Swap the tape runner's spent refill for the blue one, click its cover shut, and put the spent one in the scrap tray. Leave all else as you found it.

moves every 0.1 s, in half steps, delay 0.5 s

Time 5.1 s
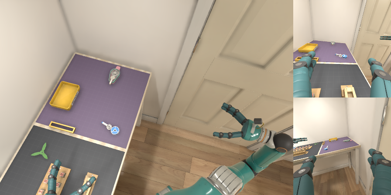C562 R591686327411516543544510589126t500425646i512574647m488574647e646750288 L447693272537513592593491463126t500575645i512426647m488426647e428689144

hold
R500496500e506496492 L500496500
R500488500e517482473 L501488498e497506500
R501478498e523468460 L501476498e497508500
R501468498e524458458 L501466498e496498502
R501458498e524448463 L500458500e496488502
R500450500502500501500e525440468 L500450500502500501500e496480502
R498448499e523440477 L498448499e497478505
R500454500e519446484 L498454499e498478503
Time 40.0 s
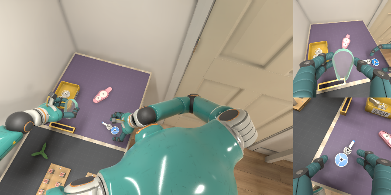C562 R478720323443582504487486598062t500460645i512539646m488540647e570705353 L433689337532573561589500454044t500534645i512473646m488473646e395627231

Rt500505498i500498499m500496498
Rt500509497i500497498m500492497
Rt500510497i500495498m500491497
R500498500t500506498i500497499m500491498
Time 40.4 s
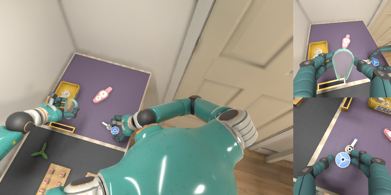C562 R478724323443582504487486598035t500473645i512525646m488526647e572706352 L433689337532573561589500454044t500534645i512473646m488473646e395627231

R500488500t500502500i500501501m500493499
R500476500
R500466500
R501462498t500504499e478486513
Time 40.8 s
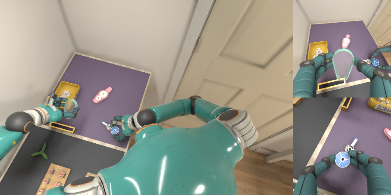C562 R478724323443582504487486598030t500476645i512521645m488526647e572706352 L433689337532573561589500454044t500534645i512473646m488473646e395627231

R501464498e479484514
R500472500
R500482500
hold
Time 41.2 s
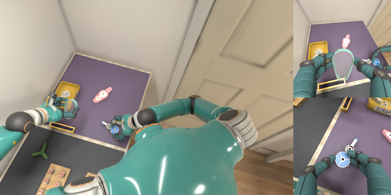C562 R478720323443582504488486598031t500475646i512520646m488526647e570705353 L433689337532573561589500454044t500534645i512473646m488473646e395627231

hold
hold
R497496501500492500500
R497490505500484500500
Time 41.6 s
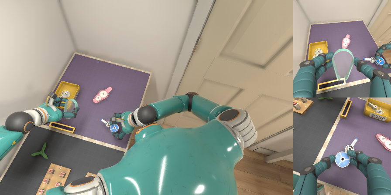C562 R478714323443582504487486598031t500475646i512521646m488526647e567702355 L433689337532573561589500454044t500534645i512473646m488473646e395627231

R496486513500474500500
R494484521500466500500
R488482532499462502500
R486482542499462502500
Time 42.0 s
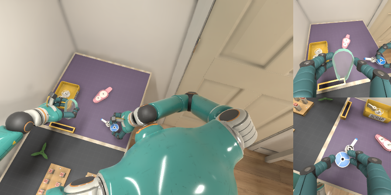C562 R478713322443582504487486598031t500475646i512521646m488526647e567702356 L433689337532573561589500454044t500534645i512473646m488473646e395627231

R481486551500462500500
R479488559500462500500
R477492564499462502500
R474496570499462502500
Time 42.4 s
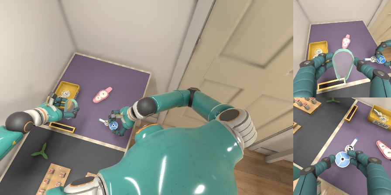C562 R477710326443582492467486593031t500475646i512521646m488526647e569696362 L433689337532573561589500454044t500534645i512473646m488473646e395627231

R473500572499462502500
R472504573501462503500
R473508572501462503500
R472512569502462501500t500505499
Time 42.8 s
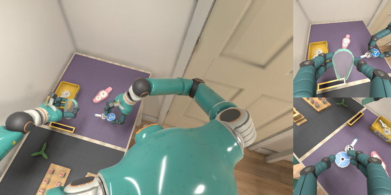C562 R473707337448582476442486580031t500475646i512521646m488526647e570688369 L433689337532573561589500454044t500534645i512473646m488473646e395627231

R474516565502462501500t500506498i500499499m500493498
R476518562502462501500t500505499
R479522555502462501500t500506498i500499500
R480524544502462501500t500506498i500499500m500491498
